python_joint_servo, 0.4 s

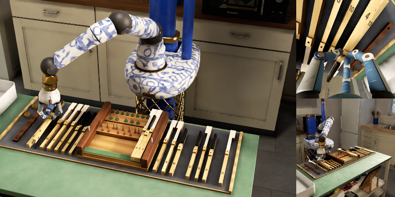R joints 4 56 -45 84 37 52 35, 518 -320 74, -1 -14 -99, -1 -99 14, 6, tips 0 -15 145, 6 7 142, -5 7 142. Torso joints 519. Base. Camera 1909 507 1197, -80 -23 -55, -27 96 1
arm.servo_j([0.077, 0.970, -0.779, 1.458, 0.649, 0.909, 0.603])
arm.gripper.move(0.006)
arm.move_thumb(0.000, -0.015, 0.145)
arm.move_index(0.006, 0.007, 0.142)
arm.move_middle(-0.005, 0.007, 0.142)
torso.move(0.519)
base.move(0.000, 0.000, 0.000)

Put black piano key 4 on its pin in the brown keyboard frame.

arm.servo_j([0.035, 0.908, -0.803, 1.491, 0.623, 0.936, 0.623])
arm.gripper.move(0.011)
arm.move_thumb(0.000, 0.009, 0.131)
arm.move_index(-0.014, -0.008, 0.125)
arm.move_middle(0.014, -0.008, 0.125)
